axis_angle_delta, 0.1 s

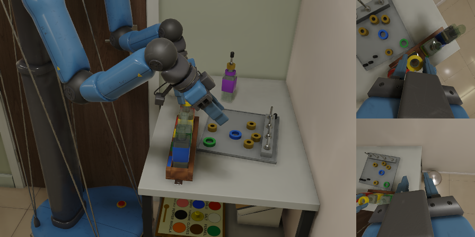R 609 -247 291, 60 29 -74, 44 -90 0, 42. L 454 -20 183, 36 -22 -91, -54 -84 0, 42. Base. Camera 771 -1067 807, -26 80 -54, 94 33 2

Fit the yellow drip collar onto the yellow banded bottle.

right position: 0.0 0.0 0.0
left position: 0.0 0.0 -0.4; gripper: 3.1
base: 0.0 0.0 0.0
